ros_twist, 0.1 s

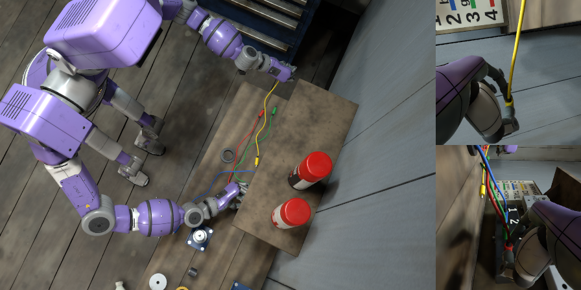R 605 -63 56, 86 21 -47, -4 94 35, 1, tips 18 35 107, 18 57 108, 6 45 63, -10 44 56. L 544 473 46, 36 78 -52, -91 41 0, 2, tips 18 -33 107, 22 -55 109, 6 -45 62, -11 -43 56. Base. Camera 538 -286 1320, -9 26 -96, 90 43 3

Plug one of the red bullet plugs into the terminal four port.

right_twist: {linear: {x: 0.012, y: 0.001, z: 0.001}, angular: {x: 0.00, y: 0.00, z: 0.00}}
right_gripper: {position: 0.000}
right_thumb: {thumb_x: 0.000, thumb_y: 0.000, thumb_z: 0.000}
right_index: {index_x: 0.000, index_y: 0.000, index_z: 0.000}
right_middle: {middle_x: 0.000, middle_y: 0.000, middle_z: 0.000}
right_ring: {ring_x: 0.000, ring_y: 0.000, ring_z: 0.000}
left_twist: {linear: {x: 0.000, y: 0.000, z: 0.000}, angular: {x: 0.00, y: 0.00, z: 0.00}}
left_gripper: {position: 0.000}
left_thumb: {thumb_x: 0.000, thumb_y: 0.000, thumb_z: 0.000}
left_index: {index_x: 0.000, index_y: 0.000, index_z: 0.000}
left_middle: {middle_x: 0.000, middle_y: 0.000, middle_z: 0.000}
left_ring: {ring_x: 0.000, ring_y: 0.000, ring_z: 0.000}
cmd_vel: {linear: {x: 0.000, y: 0.000}, angular: {z: 0.00}}
